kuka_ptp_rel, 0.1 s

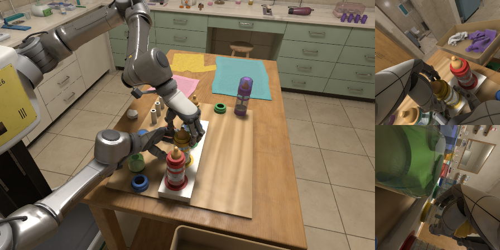R joints 75 30 -87 104 -3 -43 15, 673 146 931, 91 11 -39, -11 99 0, 47, tips 13 18 134, 25 81 135, 6 81 135, -11 81 131. L joints 107 63 -103 116 69 -53 77, 679 146 1005, -1 0 -100, -98 17 1, 58, tips 13 -14 134, 26 -88 136, 7 -88 135, -11 -44 71. Torso joints 625. Base. Camera 858 -357 1499, -24 73 -64, 94 33 2

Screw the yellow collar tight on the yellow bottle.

R: PTP_REL {A1 0.07, A2 -0.03, A3 -0.01, A4 0.00, A5 0.08, A6 -0.04, A7 -0.01}
R: GRIP(32.3)
L: PTP_REL {A1 0.83, A2 -2.62, A3 0.11, A4 -0.82, A5 1.98, A6 -7.21, A7 10.51}
L: GRIP(58.5)
